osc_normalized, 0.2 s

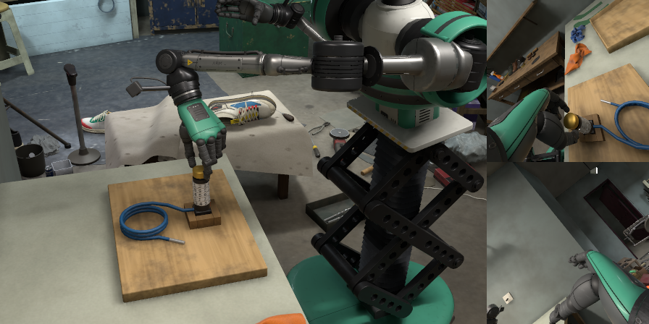R 267 -433 1093, 77 63 0, 59 -72 35, 96, tips 15 -12 123, 21 106 124, 4 106 125, -13 107 122, -28 104 102. L 586 101 953, -2 0 -100, 19 -98 0, 25, tips 15 -19 124, 15 -75 125, 6 -44 74, -10 -40 66, -21 -39 60. Base. Camera 920 1068 1583, -35 -78 -52, -91 41 0

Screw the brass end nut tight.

[0.000, 0.000, 0.000, 0.000, 0.000, 0.000, -1.00, 0.000, 0.000, 0.000, 0.000, 0.000, 0.000, 0.000, 0.000, 0.000, 0.000, 0.000, 0.000, 0.000, 0.000, 0.000, 0.004, -0.001, 0.002, 0.011, -0.003, 0.294, 0.48, 0.000, 0.000, 0.000, 0.000, 0.000, 0.000, 0.000, 0.000, 0.000, 0.000, 0.000, 0.000, 0.000, 0.000, 0.000, 0.000, 0.000, 0.000]
